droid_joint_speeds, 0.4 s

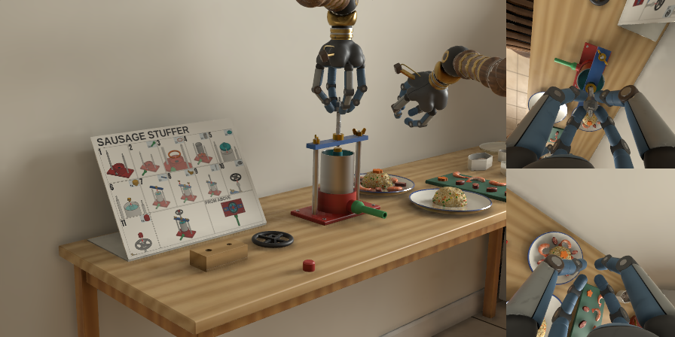R joints 76 -20 -35 109 7 -42 60, 582 -500 248, 70 -37 -61, -41 -91 8, 28, tips 0 -24 179, 24 0 179, 0 24 179, -23 0 179. L joints -4 58 -82 68 57 -84 -54, 625 -202 296, 0 0 -100, 58 82 0, 28, tips 0 24 177, 23 0 178, 1 -24 178, -24 0 177. Torso joints 660. Base. Camera -421 1427 591, 62 -75 -24, -77 -64 0

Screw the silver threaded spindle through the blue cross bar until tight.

[0.00, 0.00, 0.00, 0.00, 0.00, 0.00, 0.00, 0.86, 0.000, 0.000, 0.000, 0.000, 0.000, 0.000, 0.000, 0.000, 0.000, 0.000, 0.000, 0.000, -0.04, -0.16, 0.27, 0.00, -0.23, -0.14, 1.76, 0.86, 0.000, 0.000, 0.000, 0.000, 0.000, 0.000, 0.000, 0.000, 0.000, 0.000, 0.000, 0.000, 0.001, 0.000, 0.000, 0.000]
